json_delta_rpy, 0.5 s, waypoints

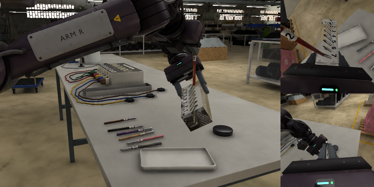R 538 -102 289, 70 53 -48, 59 -81 -4, 7. L 561 -86 156, 5 -73 -68, -72 45 -53, 60. Camera 211 -708 349, 27 93 -26, 96 -28 0

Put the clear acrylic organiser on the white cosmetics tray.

{"right": {"position": {"x": 1.7, "y": 3.4, "z": -22.5}, "grip": 0.00}, "left": {"position": {"x": -0.3, "y": 0.2, "z": 1.6}, "rotation": {"roll": -0.6, "pitch": 0.2, "yaw": 0.0}, "grip": 0.45}}
